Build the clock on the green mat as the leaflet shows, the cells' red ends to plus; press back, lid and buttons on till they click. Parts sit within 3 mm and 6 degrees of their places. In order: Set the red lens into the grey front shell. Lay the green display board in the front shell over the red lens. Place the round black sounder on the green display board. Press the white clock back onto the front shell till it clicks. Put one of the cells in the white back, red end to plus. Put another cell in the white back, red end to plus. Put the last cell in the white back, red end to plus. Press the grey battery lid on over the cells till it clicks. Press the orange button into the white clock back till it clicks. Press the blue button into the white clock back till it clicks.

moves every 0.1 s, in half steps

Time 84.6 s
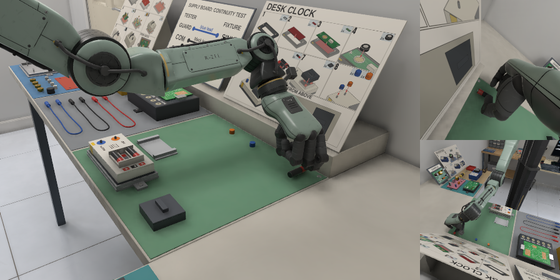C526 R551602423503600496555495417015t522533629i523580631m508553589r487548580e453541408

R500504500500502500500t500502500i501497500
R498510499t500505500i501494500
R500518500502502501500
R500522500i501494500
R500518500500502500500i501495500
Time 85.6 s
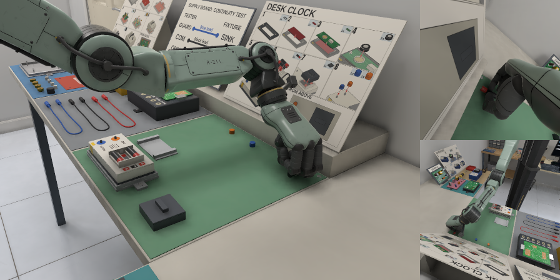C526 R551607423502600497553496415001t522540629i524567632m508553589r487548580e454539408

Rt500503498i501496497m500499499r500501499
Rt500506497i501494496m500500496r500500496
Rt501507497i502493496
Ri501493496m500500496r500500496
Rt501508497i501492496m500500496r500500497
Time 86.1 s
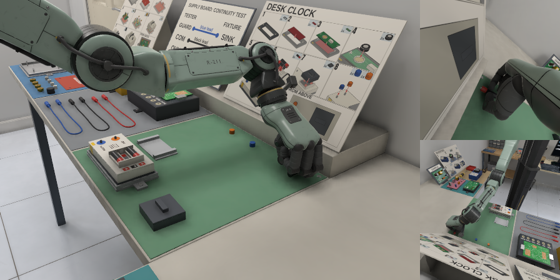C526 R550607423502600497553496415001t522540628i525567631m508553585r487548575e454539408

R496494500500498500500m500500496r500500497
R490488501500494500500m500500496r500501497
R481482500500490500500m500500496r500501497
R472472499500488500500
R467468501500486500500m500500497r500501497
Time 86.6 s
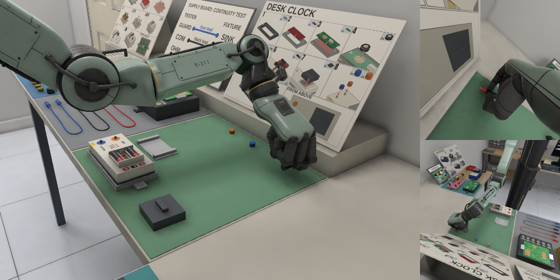C526 R546602423503600497560496420001t522540629i524567631m508553579r487549571e448547406

R462466500500482500500
R456466499500478500500m500501498r500501498
R453464500499478502500
R445468501499474502500m500501499r500502499
R433472501500468500500
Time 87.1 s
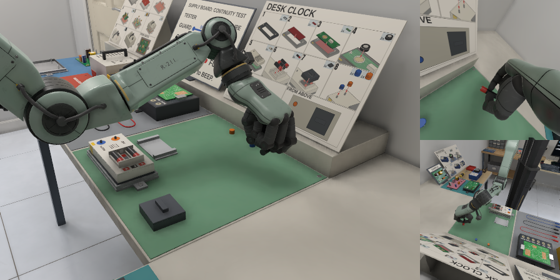C526 R534593424503600497575496434002t522540629i524567631m508554576r486551568e435560400

R427482500500466500500
R425492501499464502500
R423500502499464502500
R426502502499464502500
R426502502499464502500
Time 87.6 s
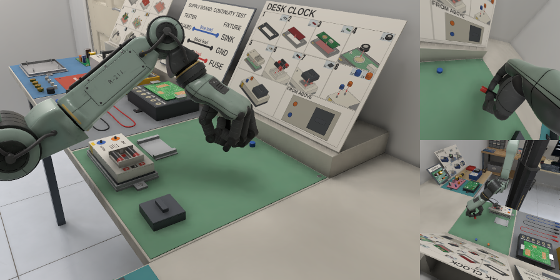C526 R511591424505600498594495466002t522540629i524567631m508554576r486552567e415572390

R426502502501464503500
R425502501502462501500
R425502501502462501500
R425502501499464502500
R426500502499464502500
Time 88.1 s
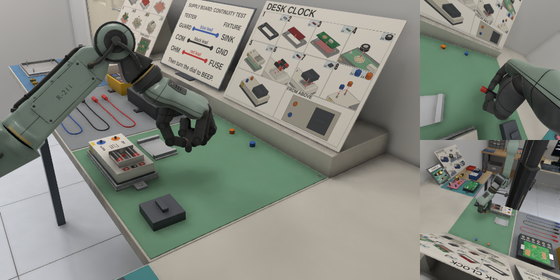C526 R490591424505600499600495501002t522540629i524567631m508554576r486552567e397578379

R426500502502464501500
R426502502502464501500
R426502502501464503500
R426502502501464503500
R429502501501466503500
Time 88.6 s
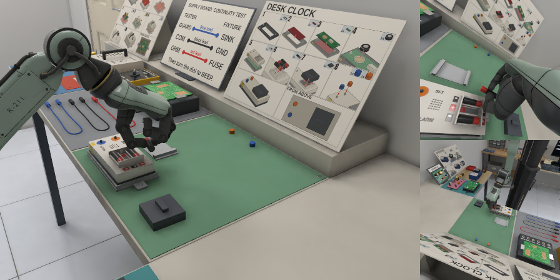C526 R469591424505600501593495535002t522540629i524567631m508554576r486552567e380579368

R433504501501468503500
R448506501502474501500
R464506501500482500500
R481506500499490502500
R493506500501496503500
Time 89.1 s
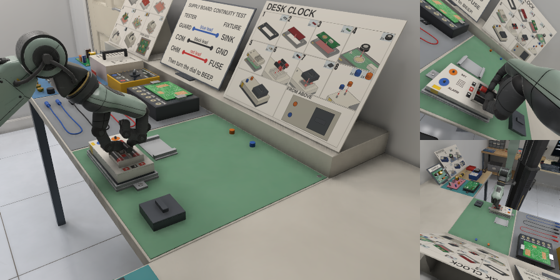C526 R458592424504600502585496552002t522540629i524567631m508554576r486552567e371578361

hold
R500502500
hold
hold
hold
R502502501502498501500
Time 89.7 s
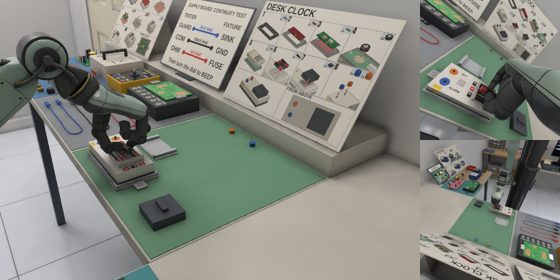C526 R458593424503600502585496552002t522540629i524567631m508554576r486552567e370578361

R502504501
R500506500502500501500
R498508499
R500508500502500501500
R500508500
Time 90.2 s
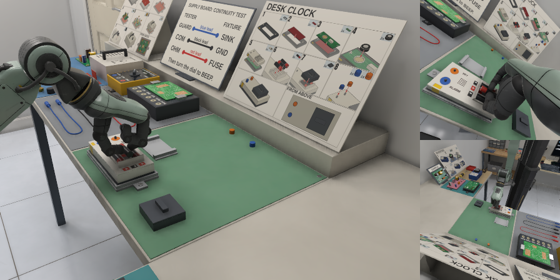C526 R458595425502600504585496552002t522540629i524567631m508554576r486552567e370578361

R500508500
hold
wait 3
Rt501504499i501496498
R500498500t499500500i500499500
R500494500t500499500i500501500
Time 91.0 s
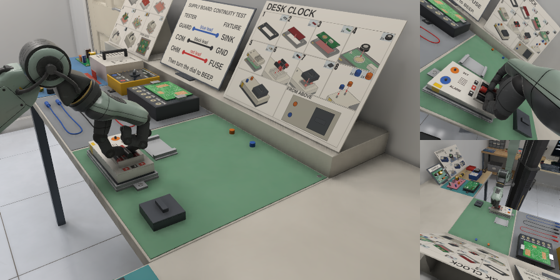C526 R458595425502600504585496552002t522540629i525567631m508554576r486552567e369578361

R500490500
R500488500t500498500i500502500
R500488500t500496500i499507500m500499505r500498505
R500492500t500496500i499508499m500498509r500499506
Rt500498500i499505499m500498509r500499506
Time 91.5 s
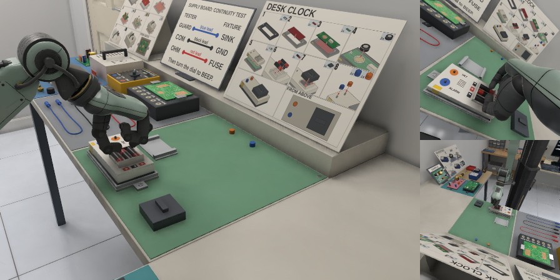C526 R458593425502600504585496552008t522536629i524574631m508553581r487551572e370578361

Rt500501500m500500507r500499506
Rt500502500m500500505r500498505
Rt500499500i500503500r500498504
R503498495t500496500i499505500
R508496486
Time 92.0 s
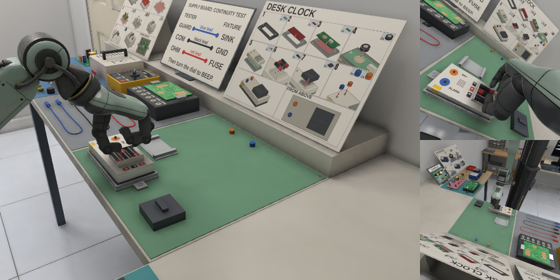C526 R458593424502600504585496552011t522535629i523578631m508552589r487548579e370578362

R518494471500502500500r500500501
R528494454498504499500
R539496437498504499500
R547498423498504499500
R551500416498506499500
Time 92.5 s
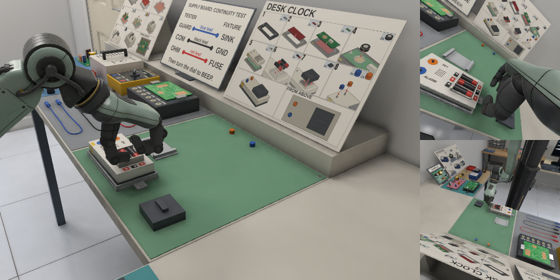C526 R467591410503600503587496550014t522533629i523580631m508552589r487548580e371578366

R551504416498506499500
R548512422498504499500
R540522431497504498500
R531526449497504498500
R521526466
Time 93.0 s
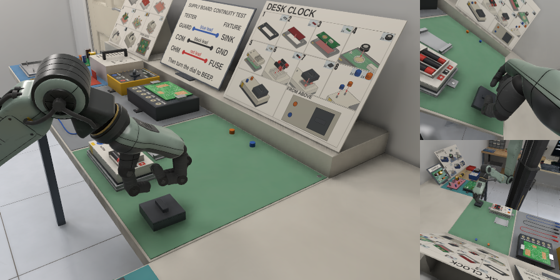C526 R480595390504600503588495547014t522533629i523580631m508552589r487548580e376579369

R510518483
R503510495
hold
hold
hold
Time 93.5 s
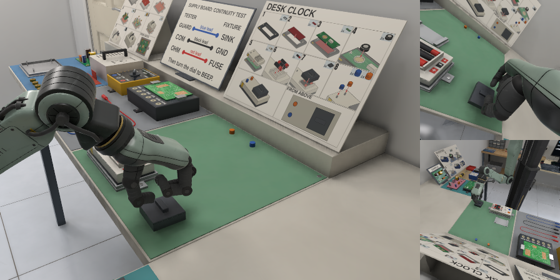C526 R481598387504600502589495546014t522533629i523580631m508552589r487548580e376579370

hold
hold
R500506500t500504500i500496500
R500512500t501505500i501495500
R500518500500502500500i501495500
R502520501t500502500i501495500
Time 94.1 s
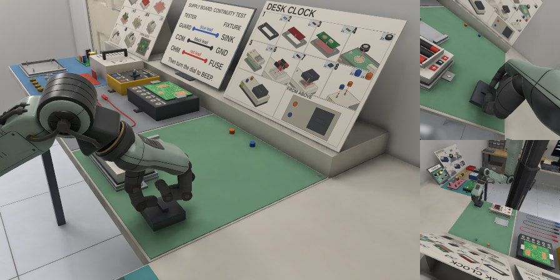C526 R481601388504600502589496545007t523537629i524575631m508552589r487548580e375579370

R502518501i501495500
R500514500t499501500i500495500
Rt500502500i500495500
R500502500t500503500i500495500
Rt500504500i501495500
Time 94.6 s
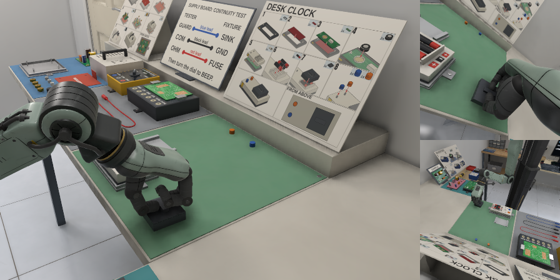C526 R481604388504600502589495545001t522540629i524567631m508552589r487548580e374579370

Rt500500499i500499499
Rt501503498i501497498m500500499r500500499
Rt501505497i501495497m500500496r500500496
Rt501507497i501493497
Ri501494497m500500496r500500496
Rt500508498i501493497m500500496r500500497
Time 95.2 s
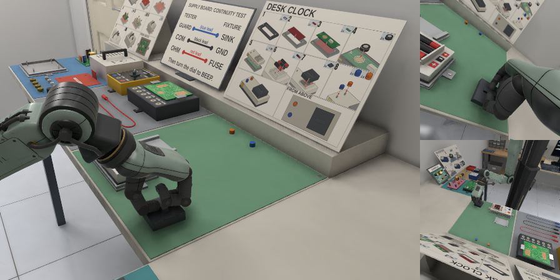C526 R481604388504600502589495545000t523540628i525567630m508552585r487548575e374579370

R498496503m500500496r500500497
R495492509t501508497m500500496r500501497
R487482520
R477472533499498502500t501507497m500500496r500501497
R467460550
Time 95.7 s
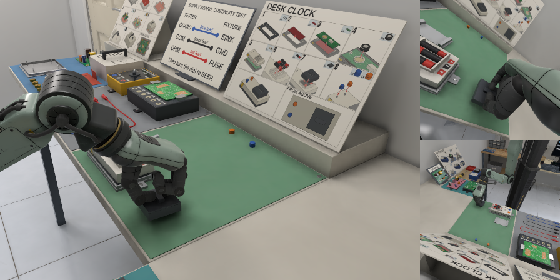C526 R479601391504600502589496546000t522541629i525567631m508552580r487549571e373579369

R461452563500498500500i502492496m500501497r500501497
R457452570503496499500
R455460573502496501500
R455472573500496500500m500501499r500501499
R456482572
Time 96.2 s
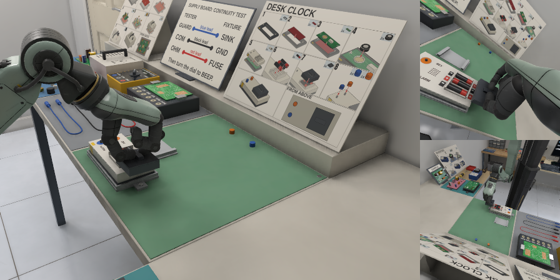C526 R466589411505600501587495548000t522541629i526567631m508553576r487551568e372578365

R460494562502498501500
R466502552502496501500
R477506537
R485506524
R494506510
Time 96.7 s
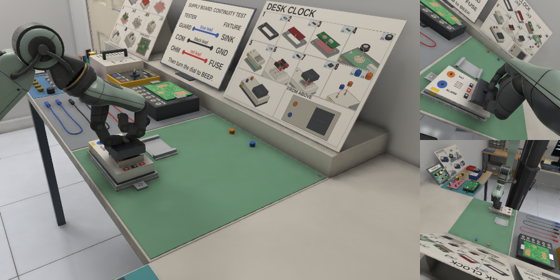C526 R458589424505600501587495550000t522541629i526567631m508554575r487551567e372578362

R498504503
R500502500502500501500
hold
hold
hold
hold
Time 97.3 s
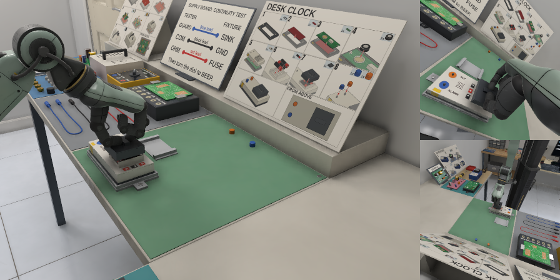C526 R458589425504600502587495550000t522541629i526567631m508554575r487551567e372578362

R500500500502502497500
R500502500504504493500
R500506500504504493500
R501508498501504494500
R501508498
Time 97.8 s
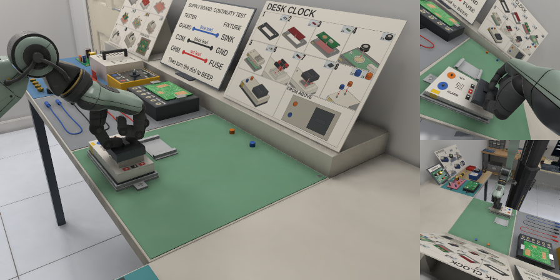C526 R458590424509600504588490547000t522541629i526567631m508554575r487551567e368577359

R500508500
R500506500
R500504500
hold
Rt502507497i501492495
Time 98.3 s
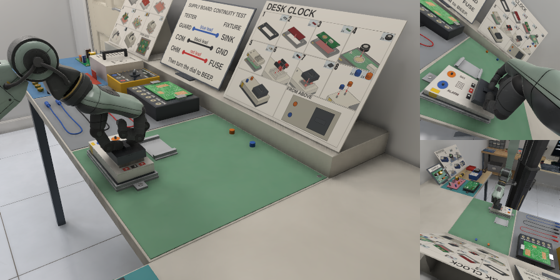C526 R458592425509599504588490547000t522541629i526567631m508554575r487551567e367577358

hold
hold
R500502500
R500504500
R500508500
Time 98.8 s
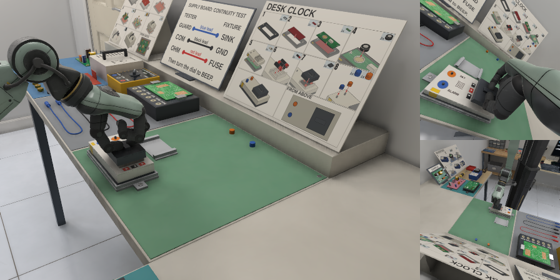C526 R458592425509599504588490547000t523541629i525567631m508554575r487551567e367577358

R500512500
R500514500
R500514500
R500514500
R500518500
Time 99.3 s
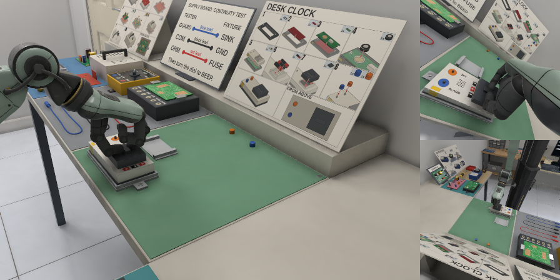C526 R458594425510599505588489547001t523541628i525567631m508554575r487551567e366577357

R500520500
R500520500
R500520500
hold
R500514500
R500508500
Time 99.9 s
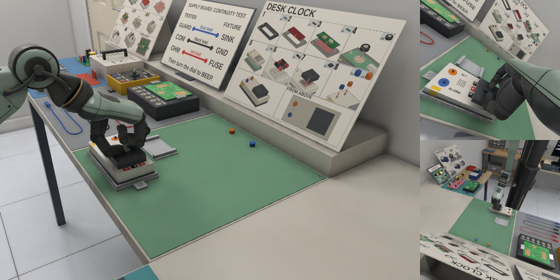C526 R458595425510599505588489547001t523541627i525567630m508554575r487551567e366577357

R500502500
R500498500
hold
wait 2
Rt500504499i500496498
R500498500t500499500i500499500
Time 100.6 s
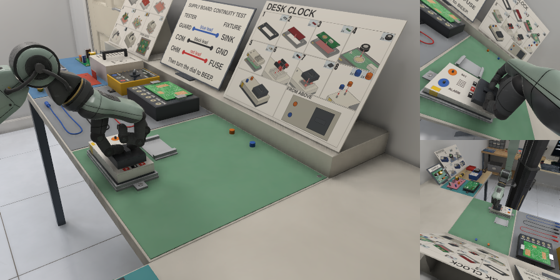C526 R458594425509599504588490547001t522541628i525567631m508554575r487551567e366577357

R500494500i500501500
R500490500
R500486500t500499499i500501499
R500488500t500499500i500502500m500500501r500500501
R500492500t500495500i499507500m500499506r500498506
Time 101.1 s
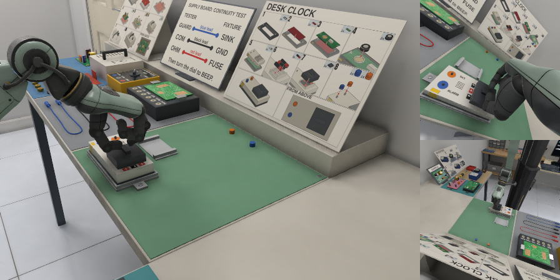C526 R458592425510599504588490547004t522539628i525569631m508554576r487551568e367577358

Rt500496501i499507500m500499507r500499506
Rt500498501i499505500m500500507r500499507
Rt500501501m500500507r500499506
Rt500499500i499503500m500500506r500499505
R505500503500504500500t500495500i499506500m499499505r500499503
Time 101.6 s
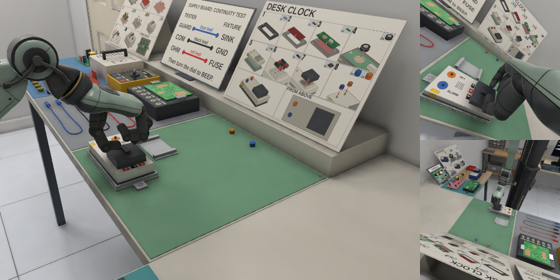C526 R458591425509599504588490546011t522535629i523577631m508553588r487549578e368577358

R511498509500506500500
R522494521499512502500m500500501
R537494532499520502500
R552496546500528500500
R562496552500532500500
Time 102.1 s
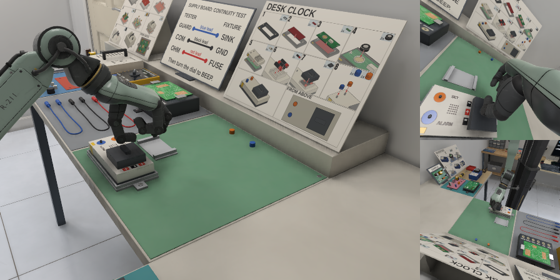C526 R467590432509600503594490532017t522531629i523581631m508553589r487548579e379579366

R566496557499534502500
R566498557501536503500
R566500557502536501500
R566500557500534500500
R568498558499536502500
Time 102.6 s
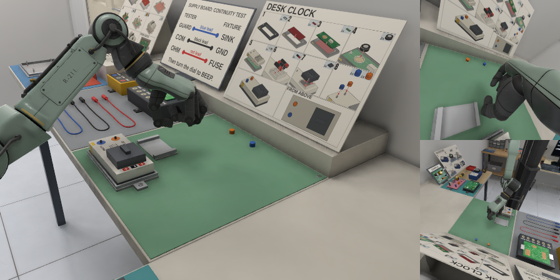C526 R487590449507600499600493495017t522531629i523581631m508553589r487548579e399576388

R568498558500536500500
R567500555500534500500
R565502554500534500500
R560506551502532501500
R556512546502530501500
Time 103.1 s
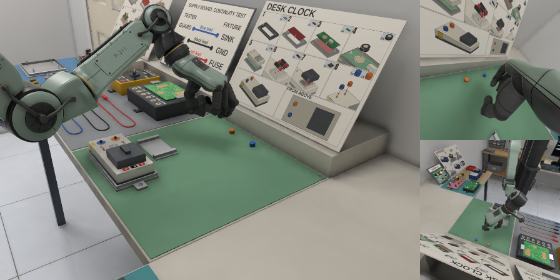C526 R503591463505600497593495465017t522531629i523581631m508553589r487548579e418564410

R550520540501526498500
R542526535501522498500
R537530532502520501500
R533532530502516501500
R528534524503514499500
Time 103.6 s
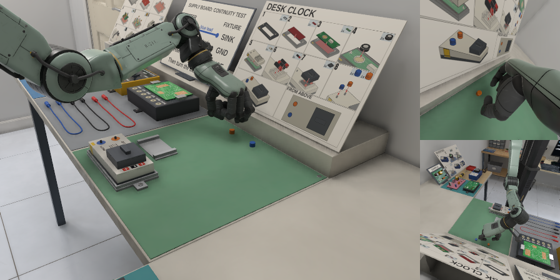C526 R516599474503600497583496444017t522531629i523581631m508553589r487548579e429550423

R518530516501510498500
R509518505501504498500
R502508501
hold
hold
hold
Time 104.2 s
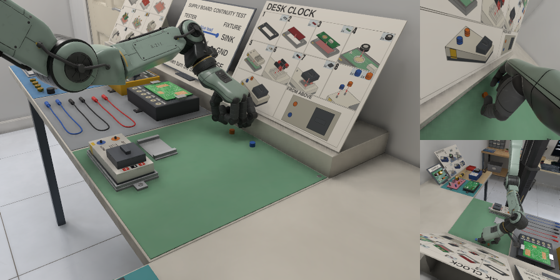C526 R518603475504600497581495441017t522531629i523581631m508553589r487548579e432546426

hold
hold
R498504499t500504500i500496500
R498512499t500505500i501495500
R500518500i501495500
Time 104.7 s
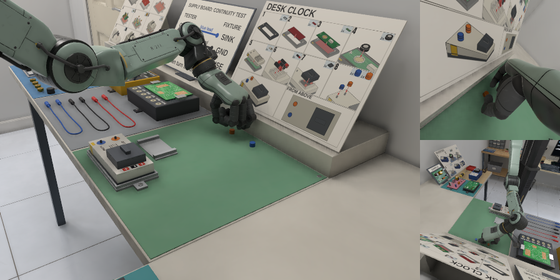C526 R518604475504600497581495441011t522535629i524577631m508553589r487548579e432546426

R500520500i501495500
R500516500502500501500t500501500i500495500
R500512500t500502500i500495500
R500506500500500500500t500503500i500495500
R500502500t500503500i501495500
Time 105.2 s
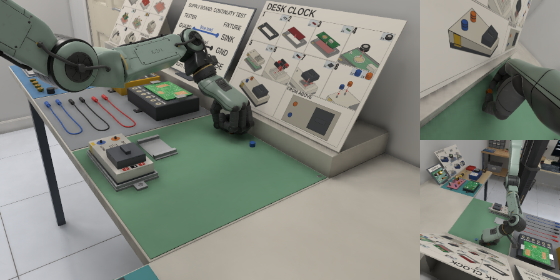C526 R518608475503600498581496441004t522538629i524570631m508553589r487548579e432546426

Rt500503500i501495500
Rt500500499i500498499
Rt501503497i501496497m500500497r500500498
Rt501506496i501494495m500500496r500500496
Rm500500496
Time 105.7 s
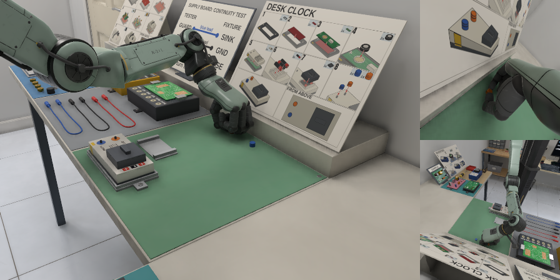C526 R518608475503600498581496441002t523539628i525568630m508553586r487548576e432546426

Rt501508498i501493498m500500496r500500496
R498498499m500500496r500500497
R494494499500498500500m500500496r500500497
R487490494500496500500i501493496m500500496r500501497
R474480489500492500500
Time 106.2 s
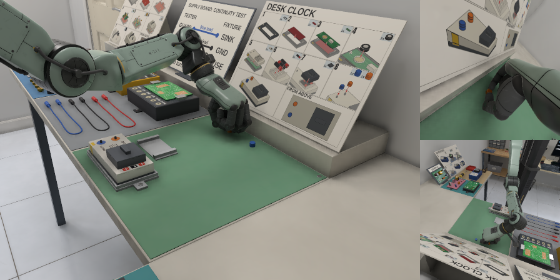C526 R516606474503600498582496443002t523539629i524568631m508553580r487549571e431548425

R460470485500488500500m500500497r500501497
R449466480500486500500m500501497r500501497
R441466478499486502500
R439466477499484502500
R431470474497480501500m500500499r500502499
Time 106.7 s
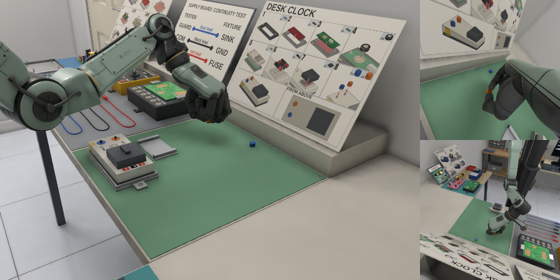C526 R501597469504600499590496456002t523539629i525568631m508554576r487550568e419561415

R422476471497478501500
R413484465500476500500
R409494465499476502500
R407500464499474502500
R407502464499474502500
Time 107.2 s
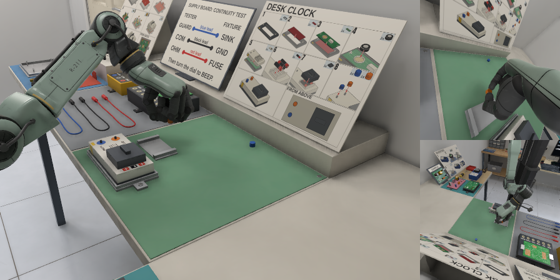C526 R478593461505600499597495476002t523539629i525568631m508554576r487552567e402573398

R405502463499474502500
R404502465499474502500
R410502466499476502500
R420504470499478502500
R435506476498480503500
